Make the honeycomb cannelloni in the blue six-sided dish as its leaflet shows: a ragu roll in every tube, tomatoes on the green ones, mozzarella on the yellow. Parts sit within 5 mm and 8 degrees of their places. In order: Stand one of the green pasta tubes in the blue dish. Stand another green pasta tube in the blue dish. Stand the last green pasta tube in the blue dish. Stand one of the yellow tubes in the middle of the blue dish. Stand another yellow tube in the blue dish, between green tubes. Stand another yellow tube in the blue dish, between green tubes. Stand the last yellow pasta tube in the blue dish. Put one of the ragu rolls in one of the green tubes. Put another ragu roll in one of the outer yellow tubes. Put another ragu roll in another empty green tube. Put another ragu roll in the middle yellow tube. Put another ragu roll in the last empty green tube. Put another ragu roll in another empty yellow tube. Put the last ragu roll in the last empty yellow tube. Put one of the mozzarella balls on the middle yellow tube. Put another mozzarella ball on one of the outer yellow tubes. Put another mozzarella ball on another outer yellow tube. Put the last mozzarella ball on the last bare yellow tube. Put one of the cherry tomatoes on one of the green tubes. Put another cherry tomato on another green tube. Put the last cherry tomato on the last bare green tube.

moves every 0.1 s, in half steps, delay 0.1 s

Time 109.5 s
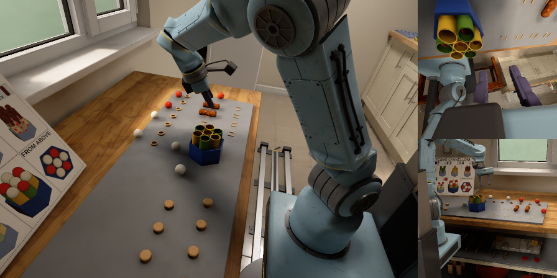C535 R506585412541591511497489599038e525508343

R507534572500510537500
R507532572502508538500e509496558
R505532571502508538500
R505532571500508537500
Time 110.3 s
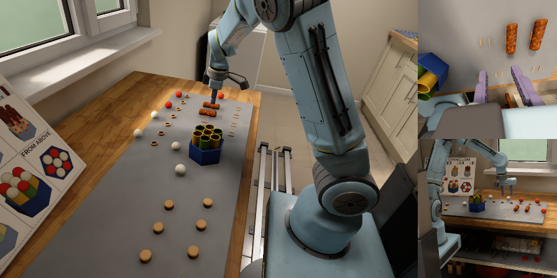C535 R509599444488599509517493598038e531508372

R501540544501508535500e518510561
R499540528500506532500
R499534513500506526500
R498526506501504518500
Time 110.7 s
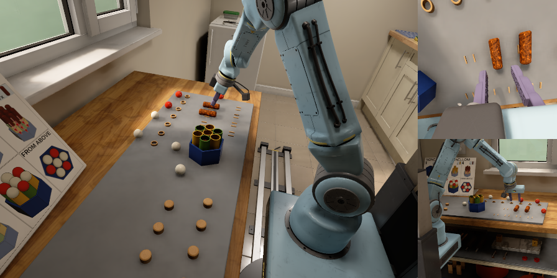C535 R509607452465593510524498597038e535510384

R498516499500502511500
hold
hold
R500500500
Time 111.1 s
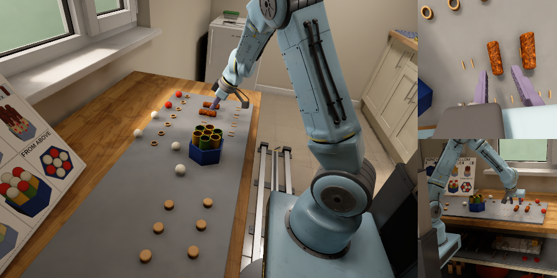C535 R509610453459591511525500597038e536510386

hold
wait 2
R499516502500498500500
R498532504500496500500
R498538504
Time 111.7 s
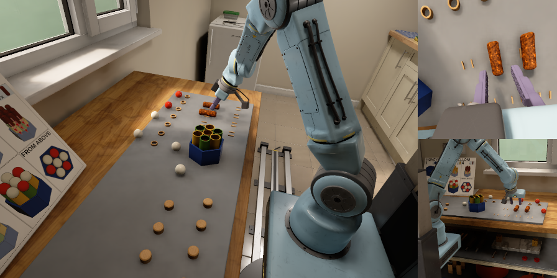C535 R509612453459591511524500597038e535512388

R499534502500498500500
R499526502
R499520502
R503512503
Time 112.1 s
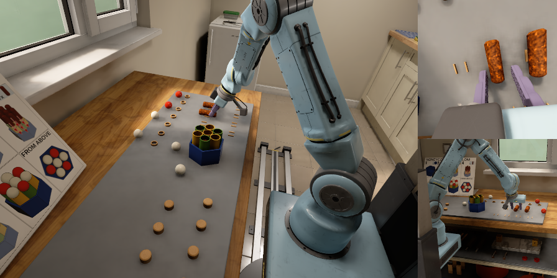C535 R508619454459591510523500597038e534515392

R502504505
R500500504
hold
hold
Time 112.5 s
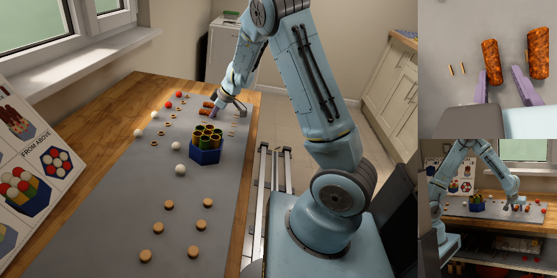C535 R509620454459591510523500597038e533515393

R501500498500500500484
hold
R500500500
hold
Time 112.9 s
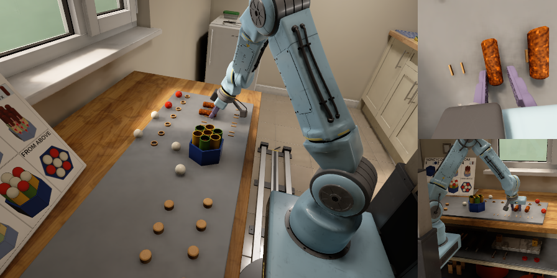C535 R509620454459591510523500597023e534515393

R500500500501500498500
R500496500497500490500
R500492500495500481500
R497488501494500472500
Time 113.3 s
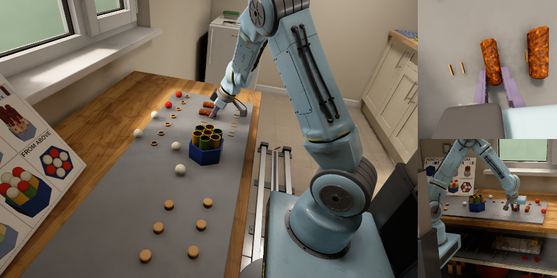C535 R509620454464593509523500597023e531516391

R497486501492500467500
R497484501491500464500e442526472
R497484501491500464500e441532476
R494486500491500464500
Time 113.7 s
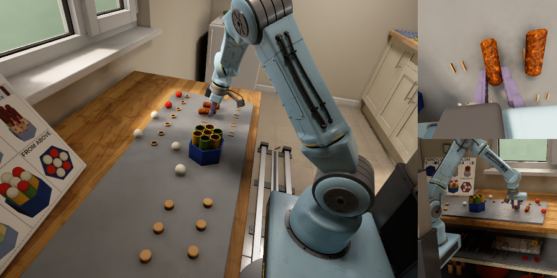C535 R508616454488599503523500597023e519521385

R493488501492500462500
R493488501492500462500
R493488501491500464500
R492490503491500464500
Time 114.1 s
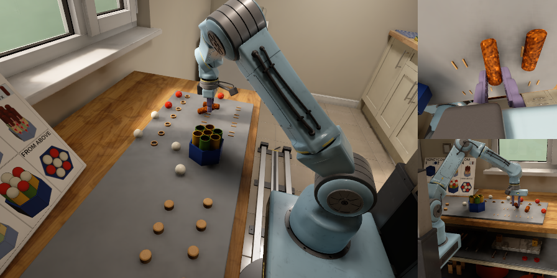C535 R507613455516599497523499597023e509529384

R488492502491500464500
R488490502491500464500
R488490502491500464500
R488492504491500464500
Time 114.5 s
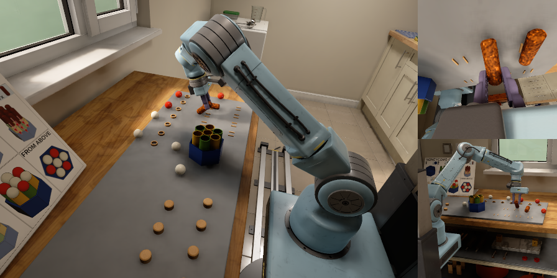C535 R505611455543590491523499597023e502540386

R488494504491500464500
R488494504491500464500e474562522
R487488501490500466500
R492460493493498475500
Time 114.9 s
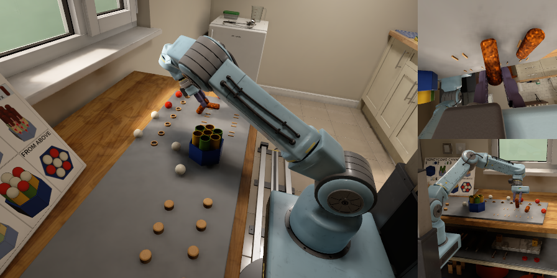C535 R502609456565574485523499597023e497552391

R501432481497496486500
R507428451500490489500
R511444425500484489500
R515460407499480487500e497444393
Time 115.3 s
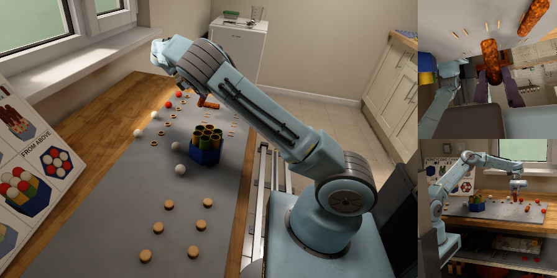C535 R503595446575565489516498599023e497543380

R516472403499478487500e500452385
R513478399499478487500
R516476398500478485500
R516476398500478485500
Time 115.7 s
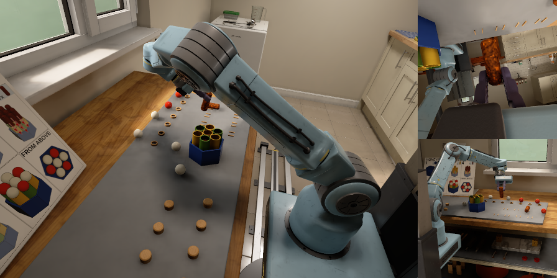C535 R506590427582558500501498600023e499532355

R516478398499478487500
R516478398499478487500e535464400
R515478400502480486500
R512482408502482486500
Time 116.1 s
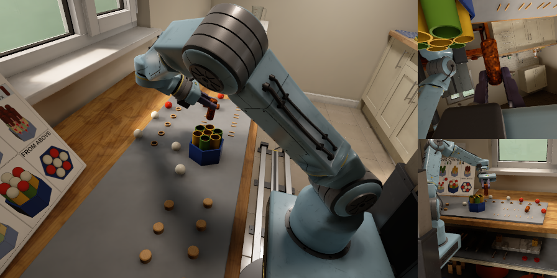C535 R509584405586549515484498599023e507524334

R511490420498484488500
R507506447499488493500
R504518474500494496500
R501516492
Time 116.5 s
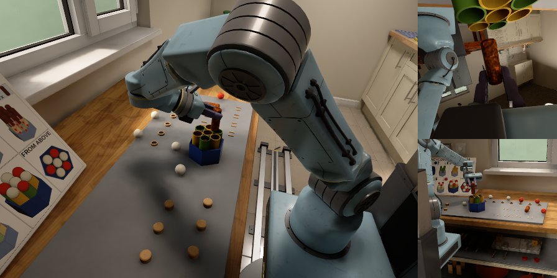C535 R511584391587543524474499596023e512521324

hold
hold
hold
hold
R502506501
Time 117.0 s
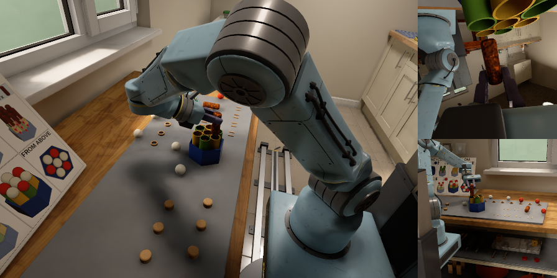C535 R511585390587542524474500596023e511521324

R502512501
R503518499
R501522498
R500530500
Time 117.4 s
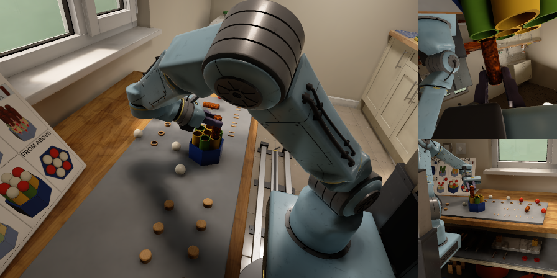C535 R512589390588542524474500596023e510523325

R500534500
R500526500e484520496
R500516500
R500516500
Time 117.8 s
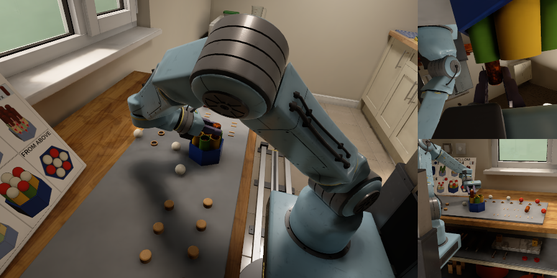C535 R512594390588542524474500596023e507527324

R500520500
R498516499
R500508500
R500504500
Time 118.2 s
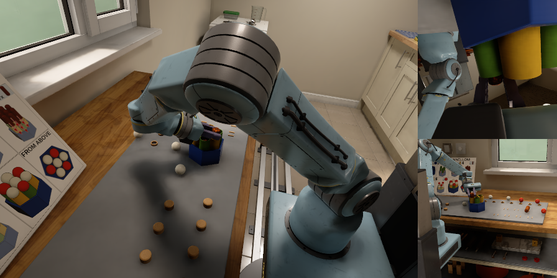C535 R512598390588542524474500596023e505528324

hold
hold
hold
R500500500500500500507
hold
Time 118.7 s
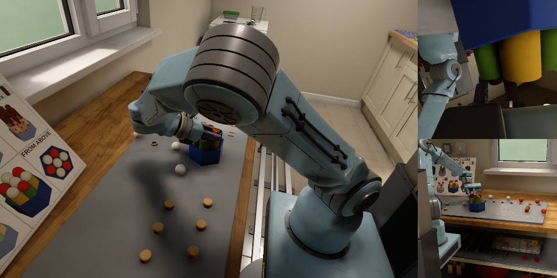C535 R512598390588542524474500596024e505528324

hold
hold
R500486500500502504500
R501462498500504511500
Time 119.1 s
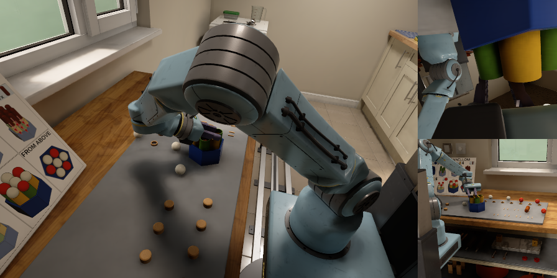C535 R511597390587543524474499597030e506527324

R501440498500504522500
R497424501500506530500
R499428513499510534500
R499450528499510534500e558452528
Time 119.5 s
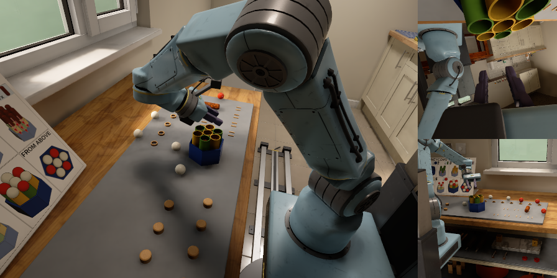C535 R511582391577561519480494598030e521513328

R500474543501510535500e539466531
R501492556501508535500e529474540
R503506571500508537500e520480547
R502518574499510534500
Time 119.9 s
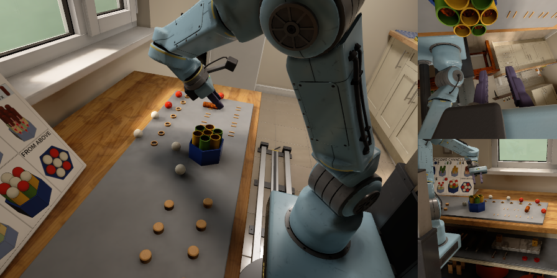C535 R512579403559579515489490599030e528507336

R501526581501510535509
R503532588500508537500
R503534588500508537500
R501534587500508537500
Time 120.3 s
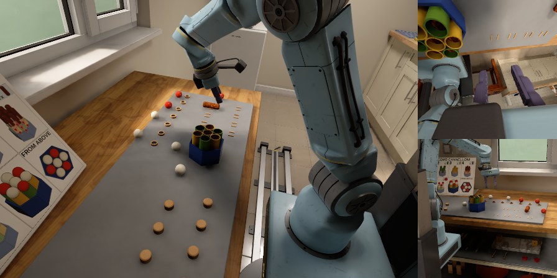C535 R512586421537592510499489599039e528506350

R501534587500508537500e499506565
R503534588502508538500e498508568
R503534588503508536500e505510573
R503532588501510535500e509512579
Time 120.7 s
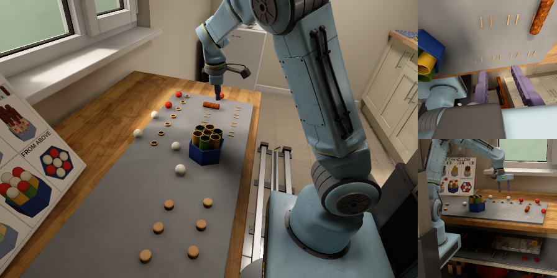C535 R513593441511599509508490599039e528508365

R502532590500510537500e512516583
R502532590500508537500e514518586
R503534581500508537500
R501536572500508537500
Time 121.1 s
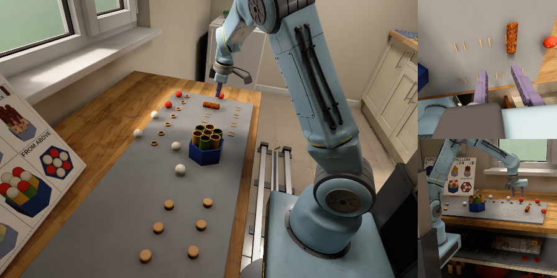C535 R513600460485598509518494598039e531512384

R499540556501508535500
R496542535500508532500
R496536516500506526500
R498526506501504518500
